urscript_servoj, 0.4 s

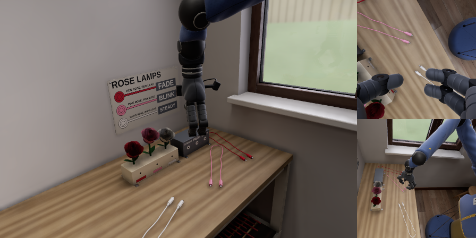R joints 131 23 -127 108 -61 29 9, 734 -96 261, 0 0 -100, -95 32 0, 37, tips 0 -34 160, 15 25 160, -15 25 160. Torso joints 597. Base. Camera 126 243 583, 84 -39 -37, -44 -89 -6
servoj([2.2831, 0.4021, -2.2161, 1.8815, -1.0655, 0.5123, 0.1554])
rq_move(194)
set_thumb([0.000, -0.034, 0.160])
set_index([0.015, 0.025, 0.160])
set_middle([-0.015, 0.025, 0.160])
set_torso([0.597])
set_base([0.000, 0.000, 0.0000])

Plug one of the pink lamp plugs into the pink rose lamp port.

servoj([2.2223, 0.4298, -2.2200, 1.8749, -1.0690, 0.4513, -0.1629])
rq_move(212)
set_thumb([0.000, -0.027, 0.158])
set_index([0.015, 0.022, 0.160])
set_middle([-0.015, 0.022, 0.160])
set_base([0.000, 0.000, 0.0002])
